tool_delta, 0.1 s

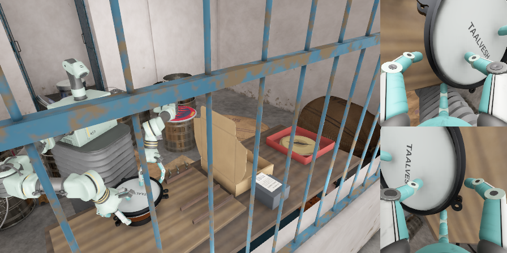R -310 700 657, 16 91 39, -35 42 -84, 92, tips 0 -54 146, 47 26 147, -47 26 147. L -234 702 838, -15 91 -39, -35 -42 -84, 92, tips 0 54 147, 47 -27 147, -47 -27 146. Base. Camera 822, -3 46 89, 100 6 0

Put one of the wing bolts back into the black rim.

R500493479500500500500t500500500i500500500m500500500 L500507478500500500499t500499500i500500500m501500500 B500500500
